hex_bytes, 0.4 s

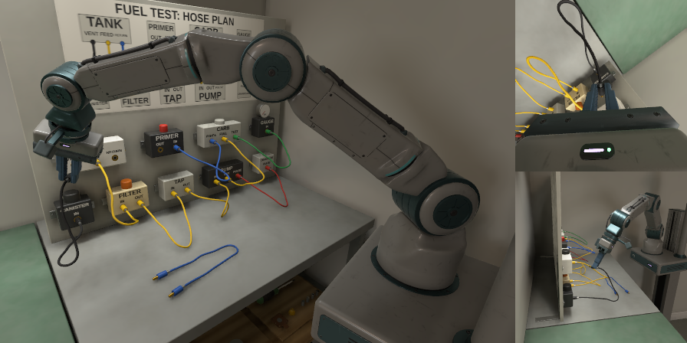R -399 270 610, -36 89 30, -93 -31 -19, 12. Camera 509, 2 37 93, 100 -4 0

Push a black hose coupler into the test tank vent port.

6467448865859C33F4FFF
